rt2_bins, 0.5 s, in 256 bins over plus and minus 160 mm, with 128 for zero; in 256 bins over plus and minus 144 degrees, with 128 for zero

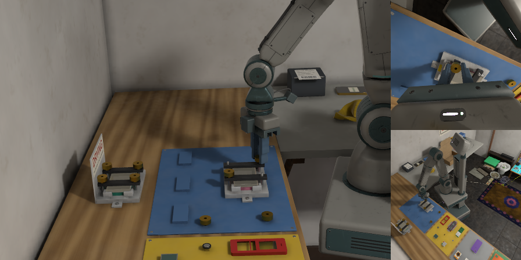R 345 40 860, 0 0 -100, -72 69 0, 24. Camera 39 1336 1484, 32 -87 -38, -94 -33 -5

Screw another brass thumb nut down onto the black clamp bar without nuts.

0 128 128 127 128 128 135 175
